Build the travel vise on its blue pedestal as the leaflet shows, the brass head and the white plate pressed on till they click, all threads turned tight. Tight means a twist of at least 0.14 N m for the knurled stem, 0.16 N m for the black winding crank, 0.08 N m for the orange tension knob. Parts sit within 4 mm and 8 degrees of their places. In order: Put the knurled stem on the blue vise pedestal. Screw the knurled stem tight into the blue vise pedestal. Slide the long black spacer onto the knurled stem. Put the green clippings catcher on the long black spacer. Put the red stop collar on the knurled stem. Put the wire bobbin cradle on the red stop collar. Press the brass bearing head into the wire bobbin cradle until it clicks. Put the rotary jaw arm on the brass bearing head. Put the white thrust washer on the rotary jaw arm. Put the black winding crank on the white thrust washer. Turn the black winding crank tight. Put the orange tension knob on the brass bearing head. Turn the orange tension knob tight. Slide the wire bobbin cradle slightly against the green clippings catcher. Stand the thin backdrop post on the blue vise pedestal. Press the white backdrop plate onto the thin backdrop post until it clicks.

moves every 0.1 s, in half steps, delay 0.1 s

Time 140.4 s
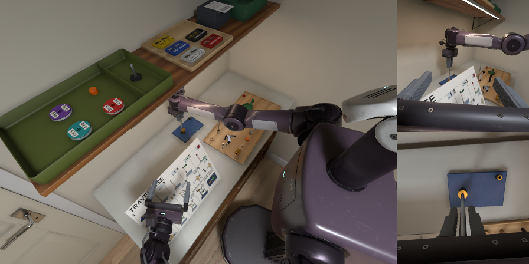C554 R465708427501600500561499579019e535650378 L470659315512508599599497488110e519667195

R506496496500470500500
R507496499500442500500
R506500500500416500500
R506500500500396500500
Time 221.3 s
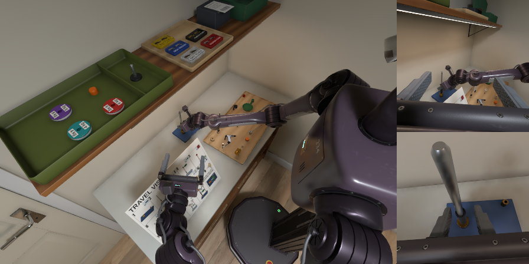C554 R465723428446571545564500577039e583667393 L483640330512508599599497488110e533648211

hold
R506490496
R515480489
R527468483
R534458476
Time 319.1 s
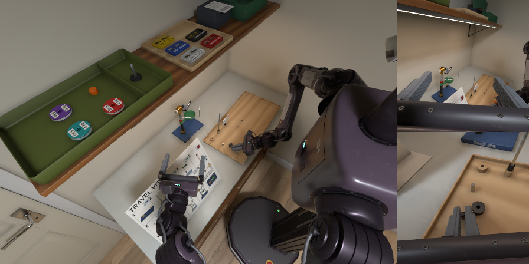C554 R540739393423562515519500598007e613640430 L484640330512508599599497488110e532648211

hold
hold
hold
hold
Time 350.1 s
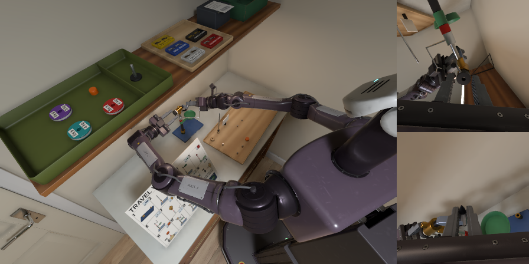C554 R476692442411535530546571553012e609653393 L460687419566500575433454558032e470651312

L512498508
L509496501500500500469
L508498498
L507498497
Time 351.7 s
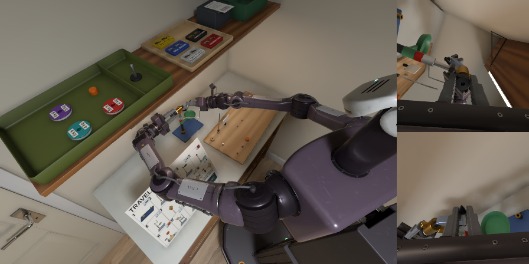C554 R476692442411535530546571553012e609653393 L461687422566500576482403515024e468652308

L508496496559500569500
L508496496559500569500
L508498496557500563500
L508498496550500555510
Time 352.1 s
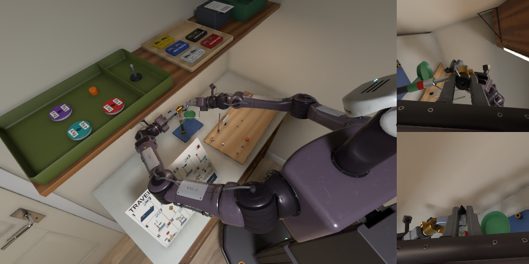C554 R476692442411535530546571553012e609653393 L462687422566500576534411471024e467652306

L507498497530500535507
hold
hold
L505498496500502500500
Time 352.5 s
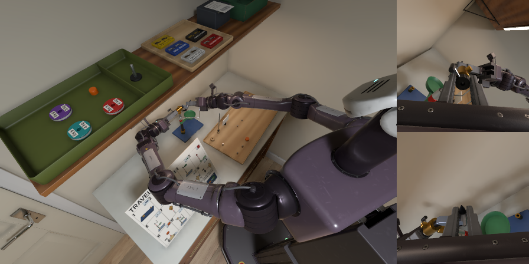C554 R476692442411535530546571553012e609653393 L462686422565500576556433452024e467652306

hold
L502496497
L497498491
L491498482497498498500
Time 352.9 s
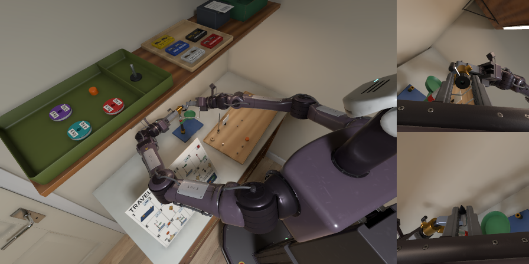C554 R476692442411535530546571553012e609653393 L462687421566500575555433451031e468652306

L493496486485500483500
L500496493470500465500
L506498499456500451500
L504498498447500440500
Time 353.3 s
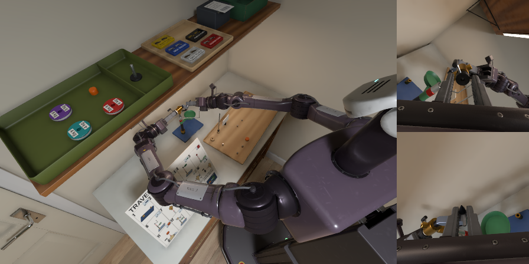C554 R476692441412535530546571553012e609653393 L460687419566499575545420460031e467652305

L506498499444500436500
L504498498443500438500
L505498496445500439500
L505496496450500445500
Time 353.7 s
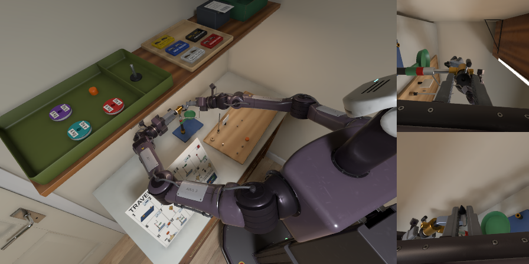C554 R476692442411535530546571553012e609653393 L460687419566500575500400500031e468652306

L505498496471500468500
L506496499492500490500
hold
hold
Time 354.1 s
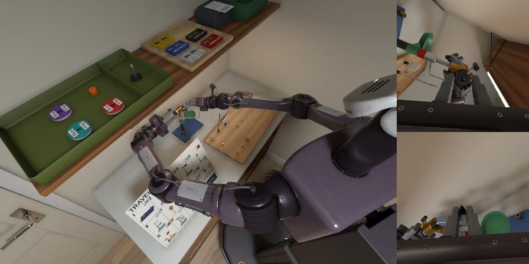C554 R476692442411535530546571553012e609653393 L460687419566500576473406523031e468652307

L508498503501500503500
L513498509
L513496509
L508496503499500502469
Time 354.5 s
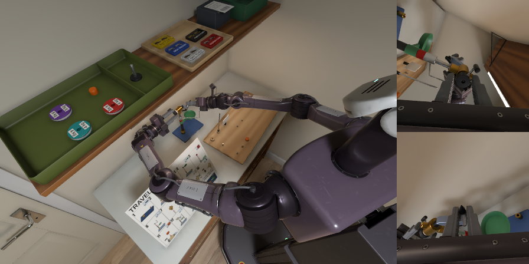C554 R476692442411535530546571553012e609653393 L461687421566500575474406523031e468652308

hold
L505496496
hold
hold
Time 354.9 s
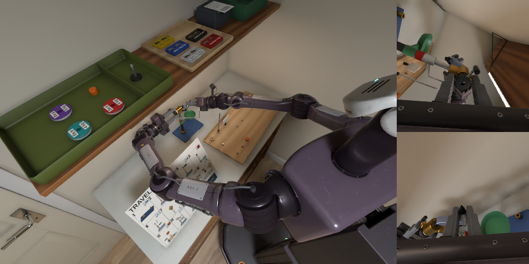C554 R476692442411535530546571553012e609653393 L461687422566501575475406523031e468652308

hold
L507498497503500502500
L507498497516500516500
L507496497529500532500
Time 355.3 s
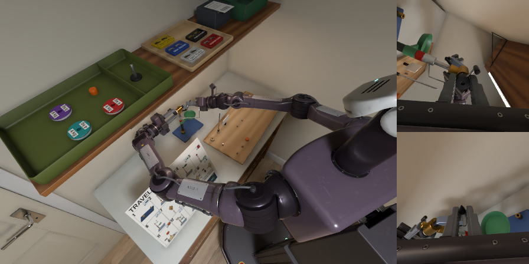C554 R476692442411535530546571553012e609653393 L461687422566501575475406522024e468652308

L505496496541500547500
L505496496550500558500
L505496496555500561500
L507496497553500560500
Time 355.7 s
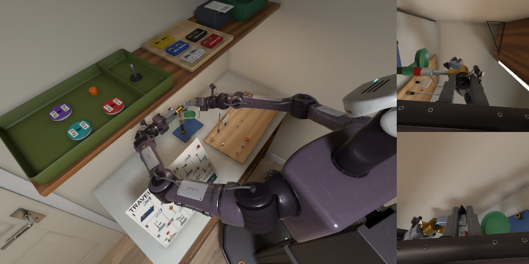C554 R476692442411535530546571553012e609653393 L461687422565500576509401493024e468652306

L507498497552500559500
L507498497546500553510
L504498498526500532507
hold
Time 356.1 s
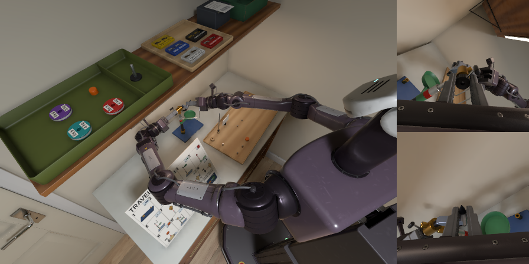C554 R477692442412535530547571553012e609653393 L461687421565500576550425457024e467652306

hold
L505498496500500500500
hold
hold
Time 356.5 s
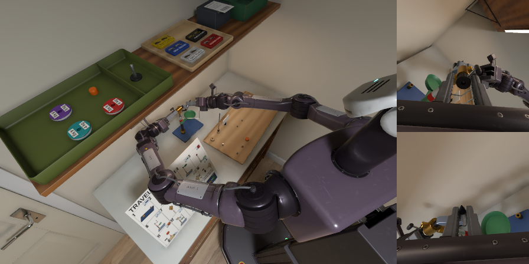C554 R476692441411535530546571553012e608653393 L461687421565500576553429454031e467652306

L497496491
L490496483496500495500
L493498486481500478500
L500498493461500457500
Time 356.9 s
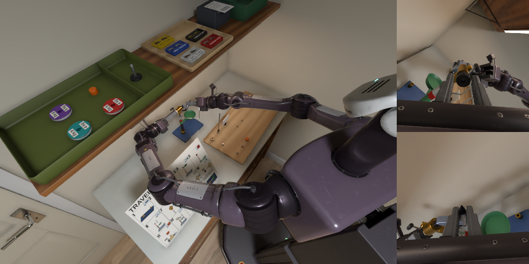C554 R476692442411535530546571553012e608653393 L460687420566500576552427455031e467652305

L504496498443500438500
L506496499432500422500
L506498499428500417500
L505500496426500416500
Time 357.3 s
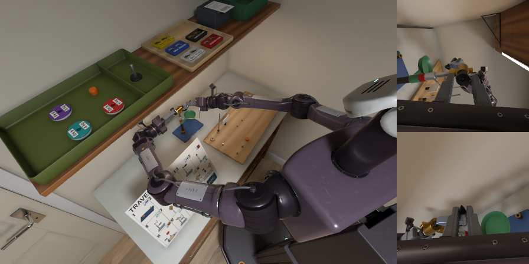C554 R476692442411535530546571553012e609653393 L459687419566500575511401491031e467652305

L505498496426500416500e514496541
L507498497426500416500
L507496497428500420500
L508498496436502430500
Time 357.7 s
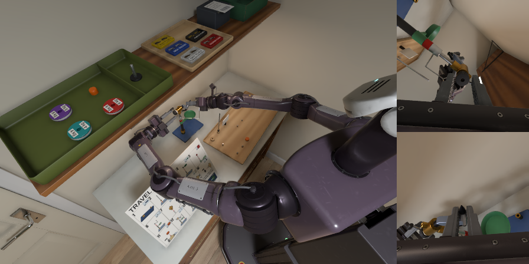C554 R476692442411535530546571553012e608653393 L459687419566500575450425544031e469652311

L508496496463502458500
hold
L506496494498500499500
hold
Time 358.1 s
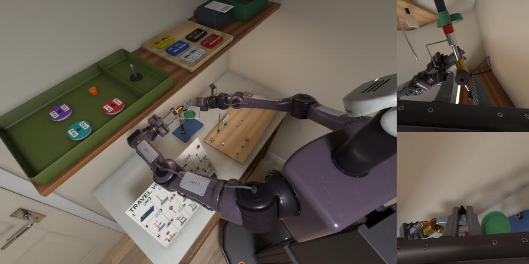C554 R476692442411535530546571553012e609653393 L459687419566500575431462562031e471650315

hold
L514498505
L521498512
L520496509
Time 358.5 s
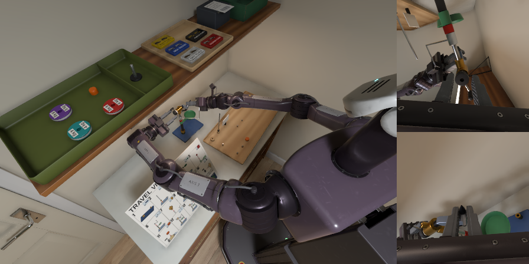C554 R476692441411535530546571553012e609653393 L460687420566500575431463562031e471650316

L513496502500498500469
hold
hold
hold
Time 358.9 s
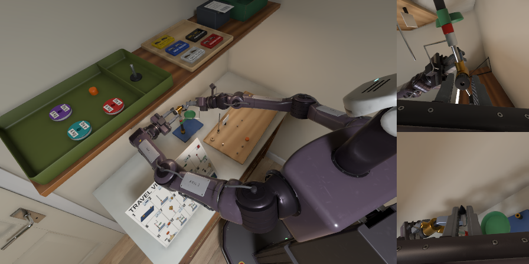C554 R476692442411535530546571553012e609653393 L462687422566500575430463561031e471651316

hold
L507496497
L507496497502500504500
L507496497518500520500
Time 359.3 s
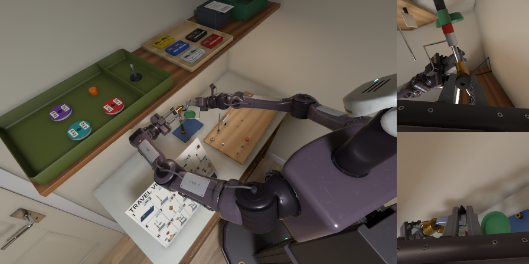C554 R476692442411535530546571553012e608653393 L462687422566500575430463561024e471651316

L507496497535500538500
L505496496550500555500
L505496496559500566500
L507496497563500571500
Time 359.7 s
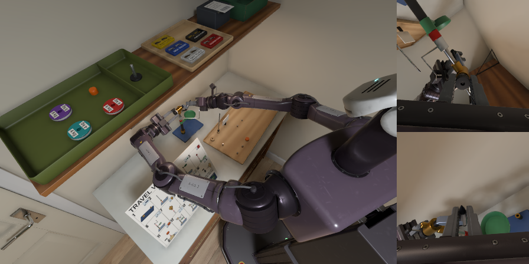C554 R477692442411535530546571553012e609653393 L461687422566500575445432548024e470652312

L507496497564500573500
L507496497564500573500
L507496497564498573500
L508496496564500573500
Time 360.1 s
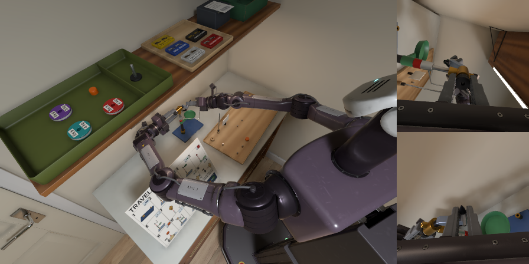C554 R476692442411535530546571553012e609653393 L461687422566500575495400505024e468652308

L508496496563500571500
L508498496561500570500
L507498497554500563510
L507498497533500537507
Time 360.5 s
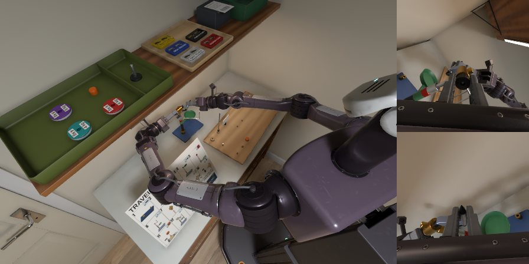C554 R476692442411535530546571553012e609653393 L462686422565499576547422459024e468652306

L507500497511500512500
hold
L502496497
L495496489
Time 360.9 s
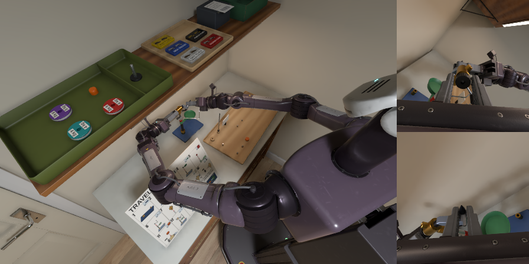C554 R476692441411535530546571553012e609653393 L462687422565499576559438448031e468652306

L491496482497500498500
L493498486485500483500
L499496494470500465500
L504498498456500451500
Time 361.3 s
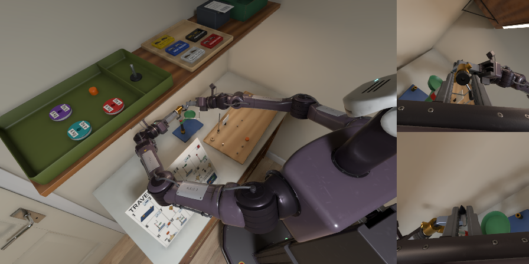C554 R476692441411535530546571553012e608653393 L460687419565499576555432452031e467652305

L504498498447500440500
L504498498444500436500
L504498498444500436500
L505498496445500439500
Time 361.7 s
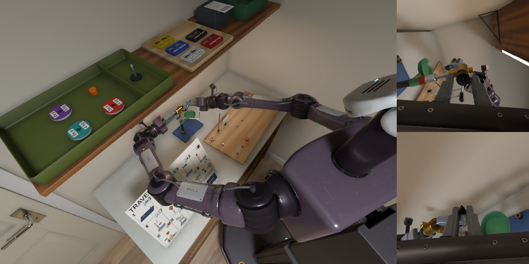C554 R476692442411535530546571553012e608653393 L460687419565499576517403484031e467652305

L507498497450502445500
L506496499471502468500
L506496499491500492500
hold
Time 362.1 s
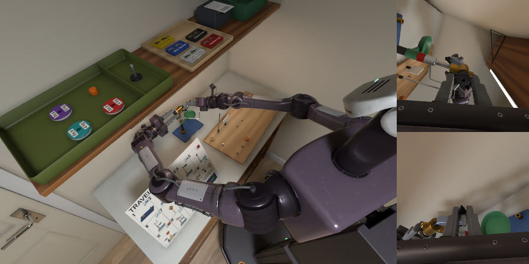C554 R476692442411535530546571553012e608653393 L460687420566500575479404518031e468652307

hold
hold
L505498496500500500500
L507496500
L512496508
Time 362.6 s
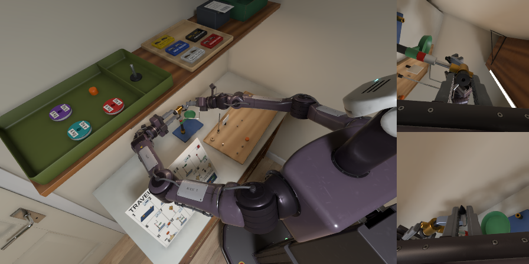C554 R476692442411535530546571553012e609653393 L460687419566500575479404519031e468652307

L515496510
L511498505498500499500
L507496500498500499469
hold
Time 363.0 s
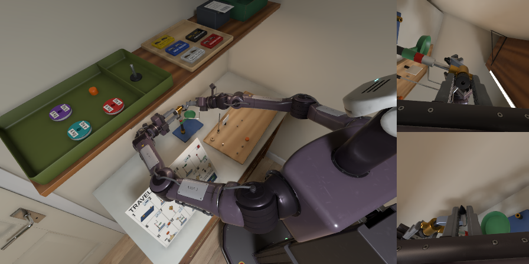C554 R476692442411535530546571553012e609653393 L461687422566500575478404519031e469652308

hold
hold
hold
hold
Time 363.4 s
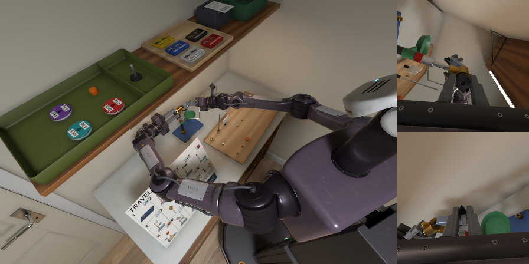C554 R476692441411535530546571553012e608653393 L461687422566500575478404519024e468652308

L507498497509500508500
L507498497522500525500
L505496496535500541500
L505496496546500553500
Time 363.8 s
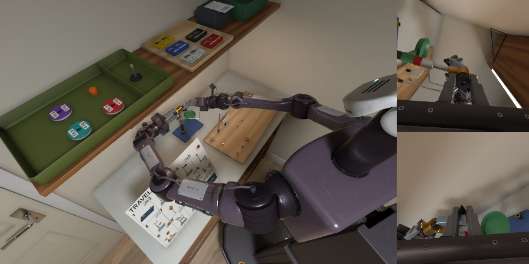C554 R477692442411535530546571553012e609653393 L461687422566500575487402512024e468652308

L505496496553500560500
L505496496555500561500
L507496497553500560500
L507498497550500558500
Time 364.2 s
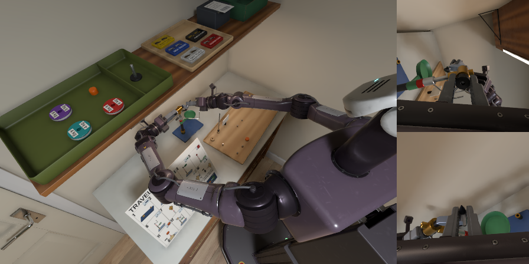C554 R476692442411535530546571553012e609653393 L461687422566500575530408473024e468652306

L507498497537500542510
L504498498517500518507
hold
L506498499500500500500
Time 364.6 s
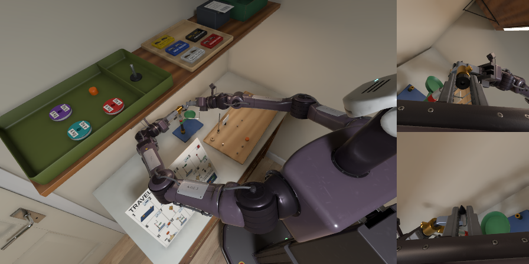C554 R476692442412535530547571553012e608653393 L462687422566500575555432451025e468652307

hold
L505496496
L500496493
L491496484
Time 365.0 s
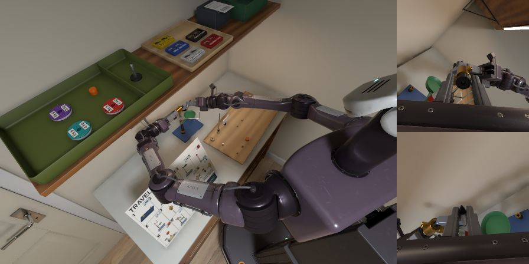C554 R476692441411535530546571553012e608653393 L462687422566500575555432451031e468652307

L491498482491500489500
L498498489471500468500
L502496497452500446500
L504496498437500429500
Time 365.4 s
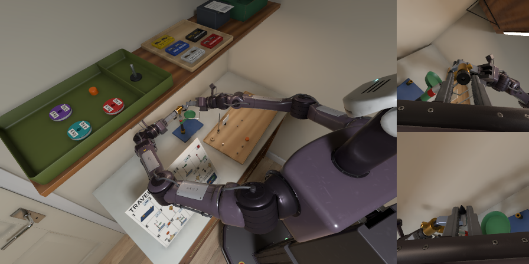C554 R476692441411535530546571553012e608653393 L460687419566500575547422459031e467652305

L506498499428500420500
L504498498426500416500
L505498496426500416500
L507500497426500416500e515498542
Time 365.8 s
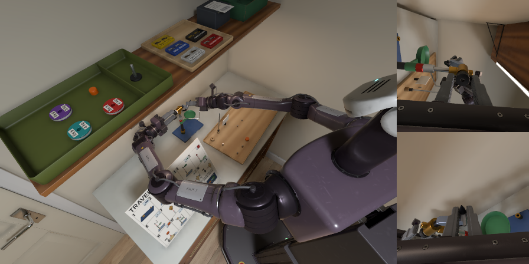C554 R476692442411535530546571553012e609653393 L459687420565500576490401508031e468652306

L507498497428500417500
L507498497430502421500
L508496496447502443500
L508496496476500474500
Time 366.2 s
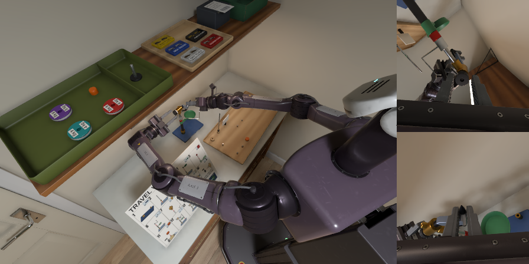C554 R476692442411535530546571553012e609653393 L459687419566500576437444554031e470651313

hold
hold
hold
L514496505
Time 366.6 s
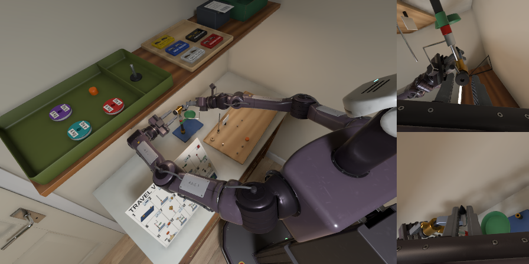C554 R476692442411535530546571553012e609653393 L459687419566500575432458559031e471651314

L519494511
L519496508
L512496501499502502469
hold
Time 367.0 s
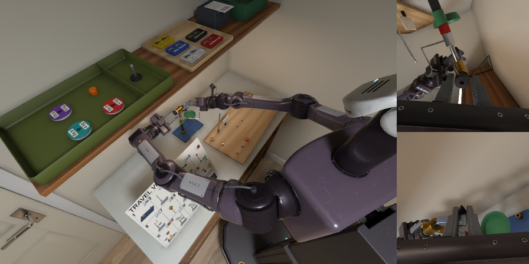C554 R476692442411535530546571553012e609653393 L461687422566500575432457559031e471651315

L507496497502500501500
hold
L507496497
hold
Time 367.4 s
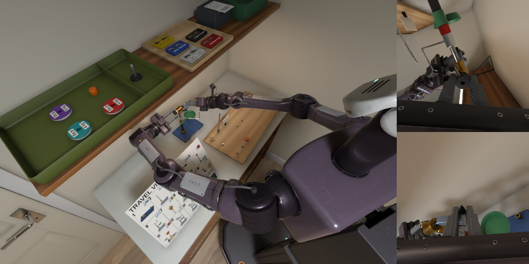C554 R476692442412535530546571553012e609653393 L462687422566500575433457560024e471651316

L507496497503500502500
L507496497517498518500
L507496497533498537500
L505496496550500555500
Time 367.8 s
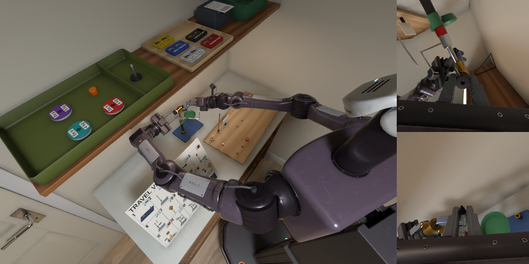C554 R477692442411535530546571553012e609653393 L462687422566501575437445555024e471651315

L505496496561500568500
L507496497564498573500
L507496497564498573500
L506496499564500573500
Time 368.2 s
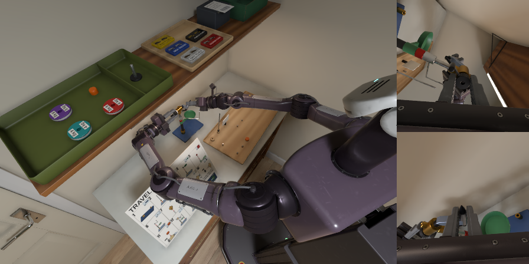C554 R477692442411535530546571553012e609653393 L462687422566500575478404519024e469652309

L506496499564500573500
L507496497564500573500
L507496497564500573500
L507496497561500570500
